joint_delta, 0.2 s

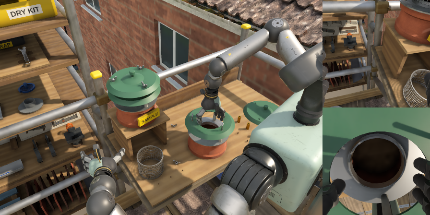R joints 119 28 -122 114 -65 16 -80, 478 -141 196, 0 -2 -100, -30 -95 2, 91, tips 0 -51 144, 23 57 147, 0 58 147, -23 58 147. L joints -1 47 37 116 -72 -5 154, 561 402 303, 81 -43 -40, -47 -88 0, 126, tips 0 76 145, 23 -74 147, 0 -74 147, -23 -74 147. Torso joints 739. Base. Camera -78 650 1052, 59 -51 -63, -67 -74 -4

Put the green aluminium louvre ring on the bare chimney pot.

R487498495498507485501531t500465490i500535487m500500500r500521494 L500500501500500501500500 B500500500
